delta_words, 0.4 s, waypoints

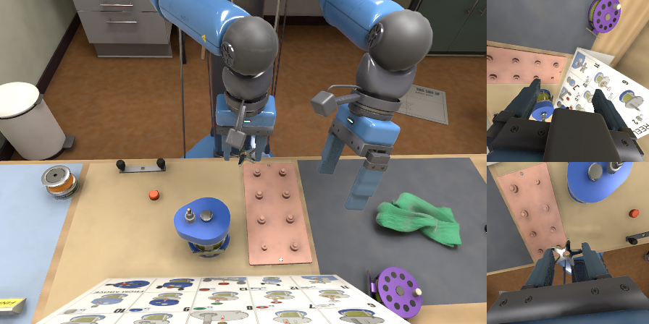R 19 456 376, 0 100 0, -100 0 -1, 49. L 178 415 282, -16 90 -41, 17 -38 -91, 94. Base. Camera 600, 4 79 61, 100 -4 0

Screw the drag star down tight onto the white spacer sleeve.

R left 60 up 7 near 73 tipaway 0 close 9 L left 50 near 3 tipnear 8 cw 44 tipright 8 B500500500
